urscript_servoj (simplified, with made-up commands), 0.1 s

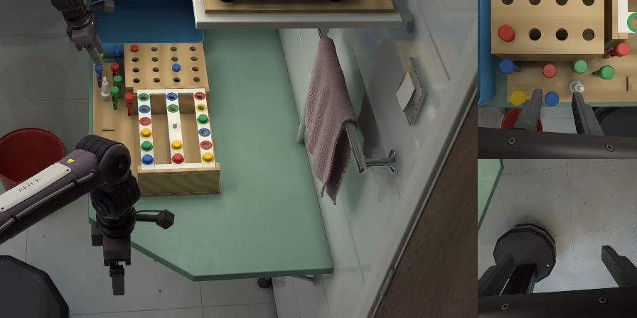R joints 140 61 -133 116 -82 21 138, 419 -308 1063, 0 0 -100, 0 -100 0, 110. L joints 79 105 -106 115 -44 -9 90, 364 474 875, 35 -2 -94, -6 -100 -1, 37. Torso joints 757. Base. Camera 446 -1114 2317, 14 64 -76, 99 -10 9
right: servoj([2.4445, 1.0597, -2.3253, 2.0328, -1.4346, 0.3584, 2.4144])
right: rq_move(0)
left: servoj([1.3838, 1.8404, -1.8454, 2.0047, -0.7746, -0.1594, 1.5791])
left: rq_move(169)
set_torso([0.757])
set_base([0.000, 0.000, 0.0000])

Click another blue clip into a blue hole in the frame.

right: servoj([2.4418, 1.0567, -2.3256, 2.0288, -1.4327, 0.3587, 2.4135])
left: servoj([1.3511, 1.8355, -1.8909, 1.9762, -0.6962, -0.1604, 1.5611])
set_base([0.000, 0.000, 0.0005])
